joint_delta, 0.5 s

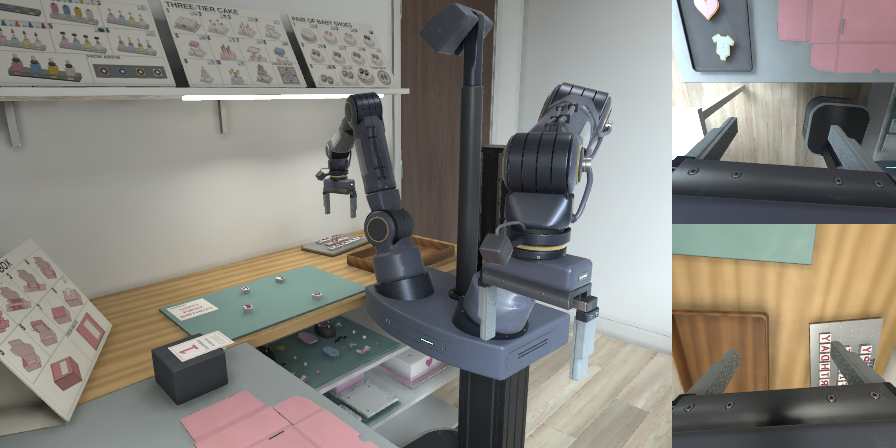R joints 72 -2 -36 97 5 65 -123, -38 -576 988, -1 0 -100, 24 -97 0, 110. L joints 21 14 -3 76 -18 82 -23, 421 464 1052, 0 0 -100, 0 -100 0, 110. Torso joints 468. Base. Camera 902 755 1339, -55 -80 -23, -82 58 -4

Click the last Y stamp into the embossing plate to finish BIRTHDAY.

R494471509515476511520500 L500500500499501501499500 B500500500
